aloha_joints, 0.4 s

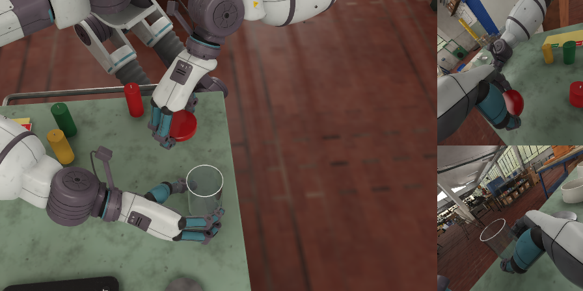R joints 118 108 -99 123 149 -21 0, 560 -418 55, 19 86 -48, 98 -21 0, 63, tips 22 16 153, 30 100 155, 6 100 154. L joints 136 3 -86 116 80 -58 36, 422 -336 118, 0 -1 -100, -13 99 -1, 71, tips 22 -11 153, 29 -102 154, 6 -102 154. Torso joints 292. Camera 833 -713 845, -35 44 -83, 77 63 1
[2.368, 0.056, -1.500, 2.022, 1.395, -1.016, 0.635, 0.59, 0.022, -0.011, 0.153, 0.029, -0.102, 0.154, 0.006, -0.102, 0.154, 2.059, 1.882, -1.723, 2.151, 2.594, -0.372, -0.004, 0.53, 0.022, 0.016, 0.153, 0.030, 0.100, 0.155, 0.006, 0.100, 0.154, 0.292]

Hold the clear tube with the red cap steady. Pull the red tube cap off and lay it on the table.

[2.285, 0.055, -1.603, 2.057, 1.279, -0.953, 0.637, 0.47, 0.023, -0.033, 0.151, 0.028, -0.087, 0.153, 0.006, -0.093, 0.153, 2.058, 1.882, -1.722, 2.152, 2.594, -0.372, -0.003, 0.40, 0.023, 0.038, 0.150, 0.030, 0.086, 0.153, 0.006, 0.091, 0.153, 0.292]
